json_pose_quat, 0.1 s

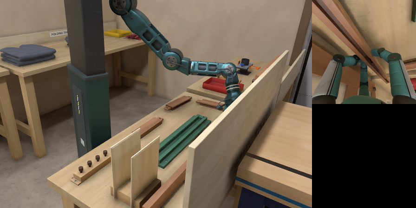R 437 -460 836, 30 -9 -95, 61 79 12, 11, tips 0 -6 144, 25 15 153, -6 3 149. Base. Camera -536 -1106 1422, 54 73 -43, 81 -58 3
{"arm": {"position": [0.437, -0.460, 0.836], "rotation": [0.158, 0.328, 0.931, 0.008], "gripper": 0.011, "thumb": [0.000, -0.006, 0.144], "index": [0.025, 0.015, 0.153], "middle": [-0.006, 0.003, 0.149]}, "base": [0.000, 0.000, 0.000]}

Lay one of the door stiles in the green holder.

{"arm": {"position": [0.400, -0.453, 0.856], "rotation": [0.135, 0.354, 0.925, 0.024], "gripper": 0.013, "thumb": [0.000, 0.003, 0.139], "index": [-0.014, -0.008, 0.125], "middle": [0.021, -0.013, 0.124]}}
